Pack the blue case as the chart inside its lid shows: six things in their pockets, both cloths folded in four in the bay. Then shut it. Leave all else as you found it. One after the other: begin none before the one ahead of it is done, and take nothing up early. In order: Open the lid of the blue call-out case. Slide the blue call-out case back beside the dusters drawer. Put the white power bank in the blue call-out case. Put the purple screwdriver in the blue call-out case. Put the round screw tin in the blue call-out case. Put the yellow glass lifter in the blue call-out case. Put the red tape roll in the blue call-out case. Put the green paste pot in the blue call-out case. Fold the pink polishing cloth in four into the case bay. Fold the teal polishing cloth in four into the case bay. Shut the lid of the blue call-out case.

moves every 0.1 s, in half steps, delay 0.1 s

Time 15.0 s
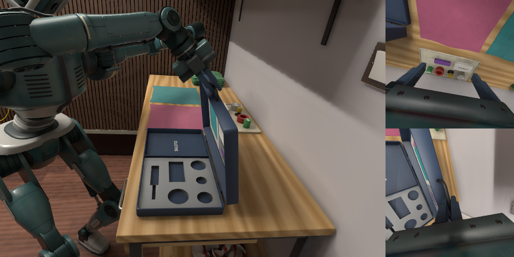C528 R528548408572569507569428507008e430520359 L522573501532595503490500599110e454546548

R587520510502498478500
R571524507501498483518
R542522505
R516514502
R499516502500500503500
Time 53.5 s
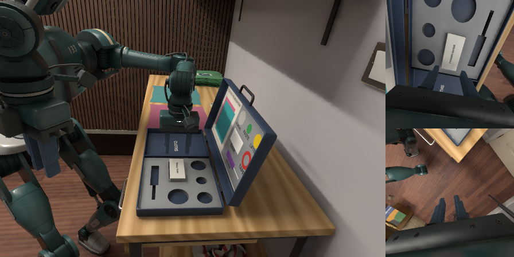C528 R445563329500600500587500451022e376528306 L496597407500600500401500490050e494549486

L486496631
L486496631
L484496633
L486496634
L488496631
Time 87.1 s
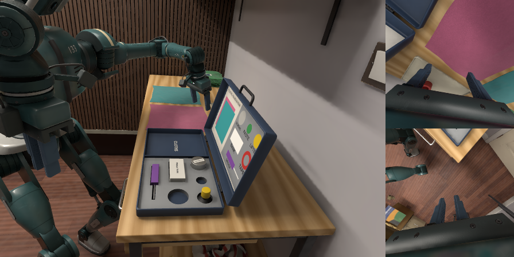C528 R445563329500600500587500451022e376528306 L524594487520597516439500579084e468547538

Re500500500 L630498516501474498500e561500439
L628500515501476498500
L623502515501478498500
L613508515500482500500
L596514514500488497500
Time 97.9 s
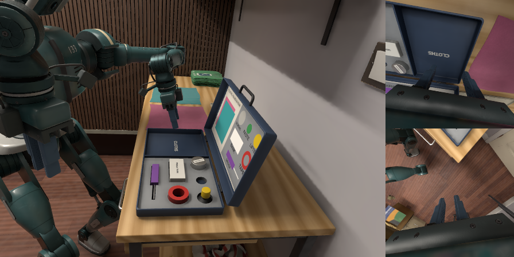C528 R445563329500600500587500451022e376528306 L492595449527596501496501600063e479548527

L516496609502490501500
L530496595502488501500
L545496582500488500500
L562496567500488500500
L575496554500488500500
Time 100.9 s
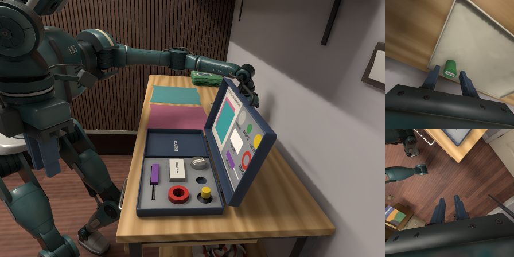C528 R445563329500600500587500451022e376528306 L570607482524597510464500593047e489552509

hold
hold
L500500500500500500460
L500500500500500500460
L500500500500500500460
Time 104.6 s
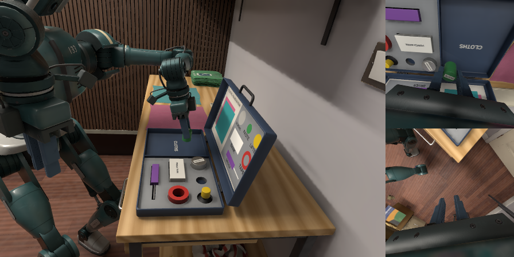C528 R445563329500600500587500451022e376528306 L505593412526597499509499600029e494548488

L535504375497512500500
L534512392498508499500
L533522414498506499500
L532536436
L532544456
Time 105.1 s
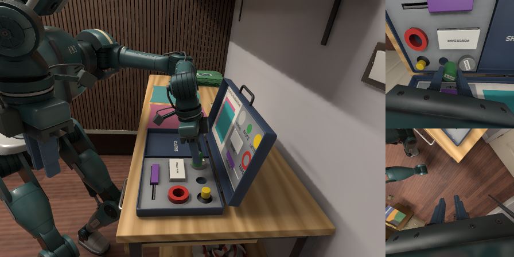C528 R445563329500600500587500451022e376528306 L514597386526597497516499599029e493549463

L523534477
hold
hold
L502500501
hold
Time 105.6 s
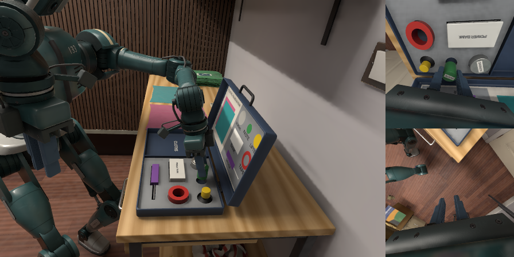C528 R445563329500600500587500451022e376528306 L516601383526596496516500599029e492551460

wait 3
L499506502
L499512504
L499516504
L499518502
L500524500
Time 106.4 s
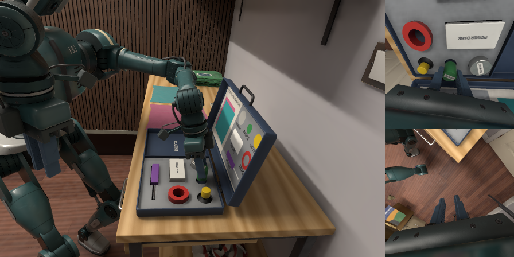C528 R445563329500600500587500451022e376528306 L516604384526596496516500599029e492552461

L500526500
L500518500
hold
hold
L500500500500500500510
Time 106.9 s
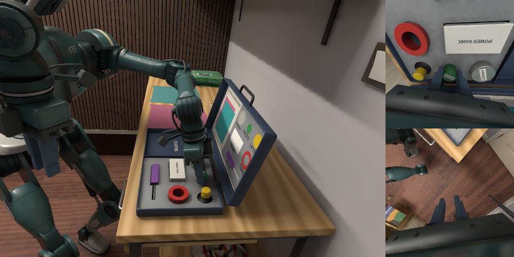C528 R445563329500600500587500451022e376528306 L516608384526596496516500599029e492554461

L500500500500500500508
hold
hold
R503506505501500498504 L497486500
R510516516505502497500 L492458501
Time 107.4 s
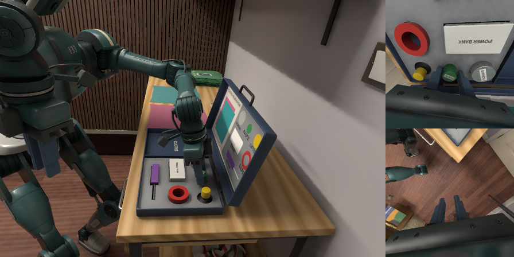C528 R445563329500600500587500451022e376528306 L516608384526596496516500599037e492554461

R515522522507502495504 L489442501
R517524524508500496500 L485444503
R519524525507500498504 L483456505499490504503
R519526525505502497500 L481468505494474513500
R517526524507502495504 L479476507492460519504
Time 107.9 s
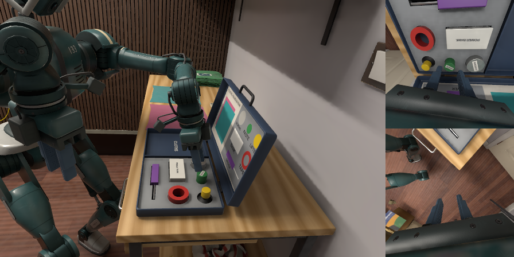C528 R449569335503600506587501450033e379531306 L513595385524597496511501599040e492548461

R517524524507502495500 L479480511491456521500
R519524525508502496504 L476482514492454519503
R517524526508502496500 L475484516492456519500
R517526524507502495504 L474484517491456521500
R517524524507500495500 L474486520491456521500
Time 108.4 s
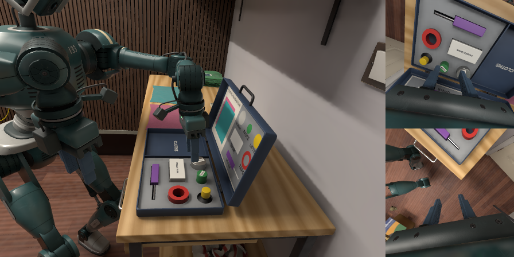C528 R453575341506599512586501449041e381534306 L507591387510599495474507596046e493548464

R517524524507500495504 L471486523491456521506
R517524524507502495500 L469488526491456521500
R517524526507502495503 L468492528492456519500
R517524526508502496500 L466494530492456519503
R517526524508502496504e509506502 L465494531491454521505
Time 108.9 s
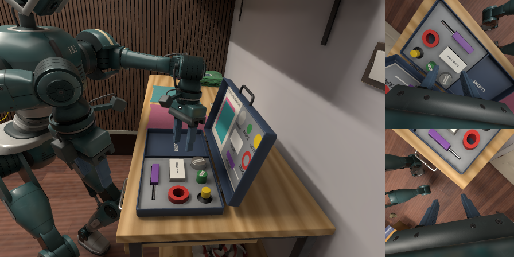C528 R458582348511598518585500448052e385538307 L498587394494599487434506575055e494552476

R518526522507502495500 L464496533491456521500
R514518518505500497500 L469498526492466517500
R507510511 L484500513497482508500
hold
L500500500502500501500
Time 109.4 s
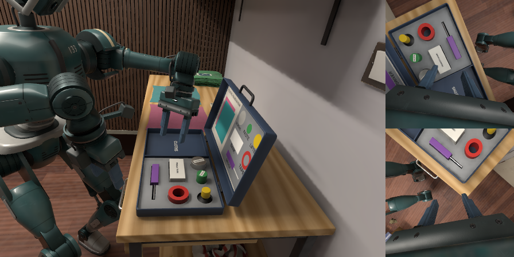C528 R462587352513597522585500447056e387539307 L492587400487597478415501552057e494554484

hold
hold
B500501502
B499505508
B498510518
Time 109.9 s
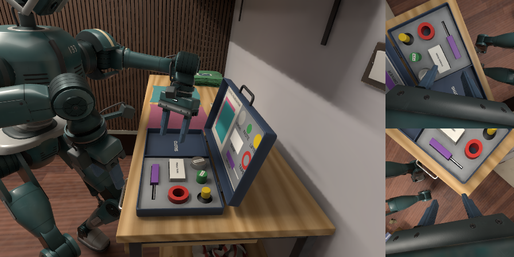C528 R462587353513596523585500448056e388539308 L492587402487597479415500552057e494554486

B496516528
L502500501 B495521537
B494526544
B493530551
B492533557
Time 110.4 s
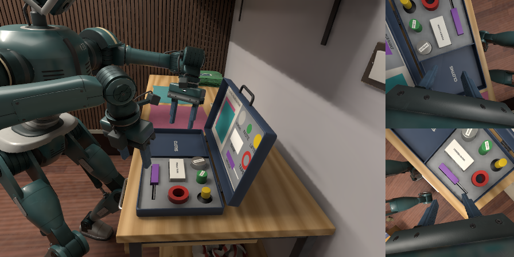C528 R476587378510597524592501460056e409539322 L499587430490597477408500539057e489554513

B491535562
B490536564
B490537565
B490537565
B491535562
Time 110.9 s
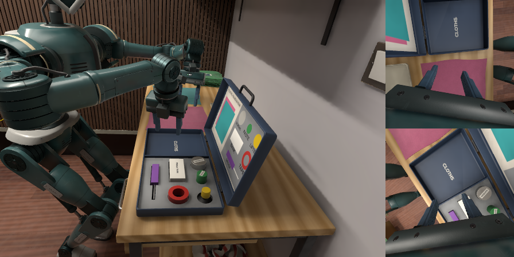C528 R491587422504597526598501483056e438539352 L501587478496597475401500517057e472554556

B492534559
B492531555
B493528550
B494524542
R500500497 B496520534
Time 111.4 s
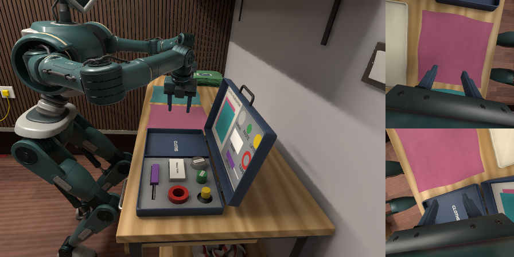C528 R495587459499597526600500502056e457539381 L494587516500597475400500498057e450554588

B497514526
B498508516
hold
hold
hold
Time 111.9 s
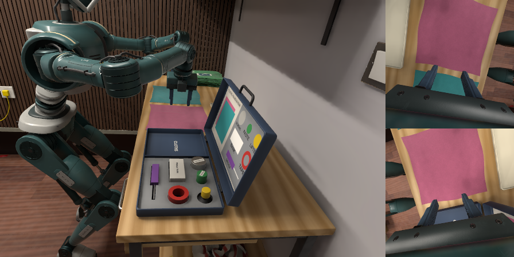C528 R495587469498597526600500507056e461539389 L491587526502597475400500493057e444554595

hold
hold
hold
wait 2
R498532499 L498532499
R498562499 L498562499
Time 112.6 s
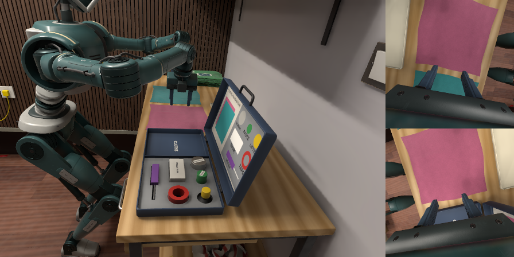C528 R495589469498597526600500507056e461540388 L491589526502597475400500493057e444555595

R498574499 L498576499
R498566499 L498568499
R498560499 L497560498
R498554499 L498552499498500499500
R500546500 L500546500
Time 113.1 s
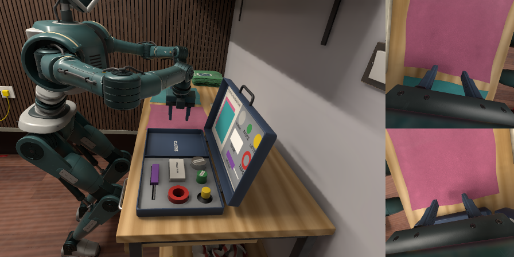C528 R495606469498597526600501507056e461548388 L491606525502597474400500493057e441563596

R500540500 L500542500
R500534500 L500534500
R500528500 L500528500
R500516500
L500506500
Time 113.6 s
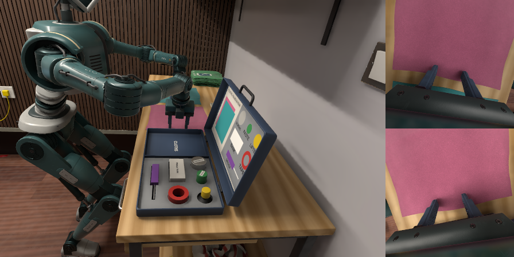C528 R495613469498597526600500507056e461551388 L491614525502597474400500493057e440567596

hold
R498504499500500500490 L500502500500500500490
R498504499500500500490 L500502500500500500490
R500504500499500502490 L500502500500500500490
R500504500499500502490 L500502500500500500490
R500504500500500500490 L500502500500500500490
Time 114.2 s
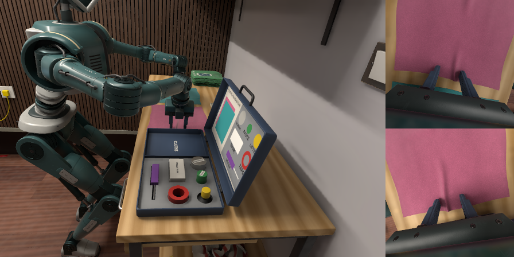C528 R495613469498597526600500507042e461551388 L490614525502597474400500493042e440567596

R498504499500500500490 L500502500500500500490
R498504499499500502490 L500502500500500500490
R500504500499500502490 L502502501500500500490
R500504500500500500490 L502502501500500500490
R500504500500500500491 L500502500500500500490
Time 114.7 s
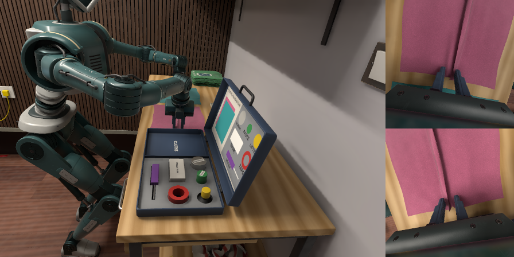C528 R495613469498597526600500507017e461551388 L491614525502597474400500493017e440567596

R498504499499500502491 L500502500500500500491
R500504497499500502495 L500502500500500500495
hold
R501504498
hold
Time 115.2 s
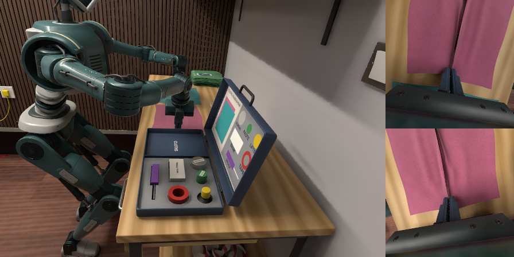C528 R494613469498597526600500507003e461551388 L490614525502596474400500493004e440567596

hold
L500502500502500501490
hold
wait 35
R500490503 L501488498
R500472503e503478502 L501470496
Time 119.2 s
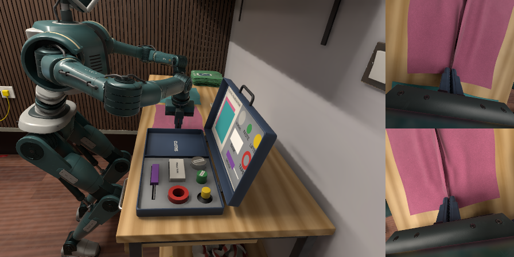C528 R494613469498597525600500507003e461551389 L490613525502597474400500493003e440567596

R502442504e501466498 L499440494
R502418501500498500500 L495418496500498500500
R506398499500494500500 L494398498500494500500
R508390499500490500500 L491390498499490502500
R512398501500488500500 L490398497500488500500
